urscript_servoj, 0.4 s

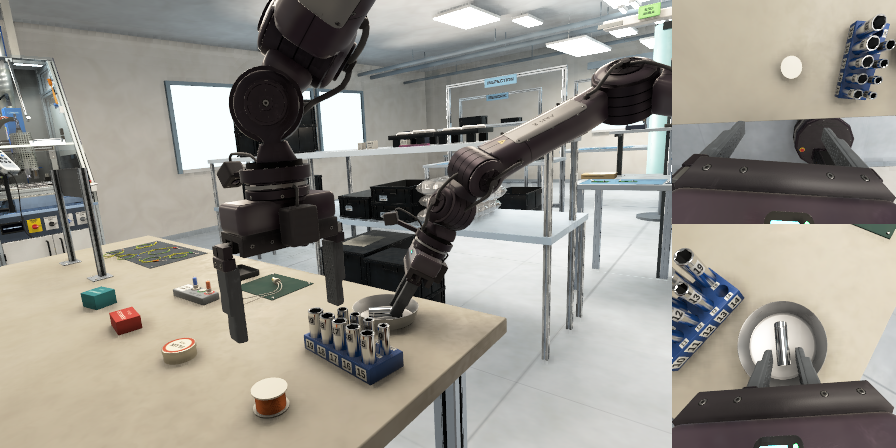R joints 103 6 -122 74 -36 6 122, 628 77 825, 36 35 -87, 69 -72 0, 32. L joints -25 134 18 99 -68 36 123, 472 398 966, 0 0 -100, 0 -100 0, 110. Torso joints 627. Camera 112 608 1133, 77 -60 -19, -62 -78 -8
servoj([1.7936, 0.0964, -2.1317, 1.2860, -0.6337, 0.0985, 2.1282]) # right
rq_move(182) # right
servoj([-0.4436, 2.3359, 0.3140, 1.7216, -1.1902, 0.6265, 2.1426]) # left
rq_move(0) # left
set_torso([0.627])

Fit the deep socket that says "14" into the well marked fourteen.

servoj([1.7866, 0.0938, -2.1333, 1.2814, -0.6309, 0.0956, 2.1253]) # right
rq_move(255) # right
